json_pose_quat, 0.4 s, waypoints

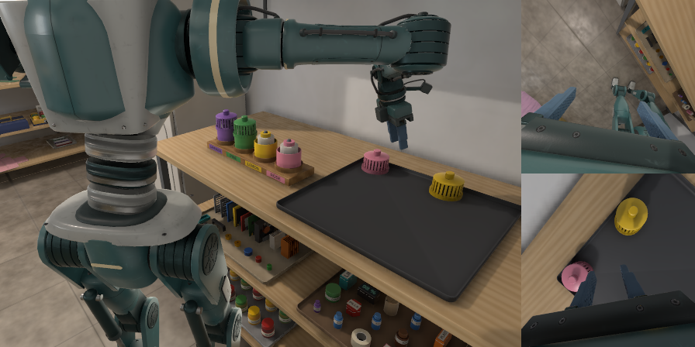R 376 -602 138, 8 -28 -96, -96 -28 0, 44. L 302 284 257, 0 0 -100, 0 -100 0, 110. Base. Camera -576 -379 502, 88 16 -45, 16 -99 -2
{"right": {"position": [0.376, -0.602, 0.138], "rotation": [0.089, 0.793, -0.592, 0.117], "gripper": 0.044}, "left": {"position": [0.302, 0.284, 0.257], "rotation": [0.000, 1.000, 0.000, 0.000], "gripper": 0.110}, "base": [0.000, 0.000, 0.000]}

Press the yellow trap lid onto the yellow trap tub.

{"right": {"position": [0.332, -0.738, 0.103], "rotation": [0.089, 0.793, -0.592, 0.118]}}
